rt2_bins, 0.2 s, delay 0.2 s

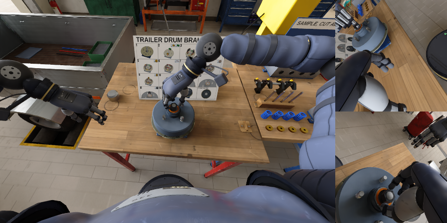R 402 -70 1010, 0 -1 -100, -24 97 0, 18, tips 15 24 124, 15 70 125, 7 44 74, -10 40 66, -21 39 59. L 390 249 988, 0 0 -100, 17 99 0, 75, tips 15 -2 124, 24 -92 125, 6 -92 125, -10 -40 66, -21 -39 60. Base. Head -7 56. Camera 121 -10 1394, 55 -7 -83, -13 -99 0

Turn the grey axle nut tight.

0 128 129 128 129 128 214 207 128 128 128 128 128 128 128 128 128 128 128 128 128 128 128 128 128 128 128 128 128 56 128 128 128 128 128 128 128 128 128 128 128 128 128 128 128 128 128 128 128 128
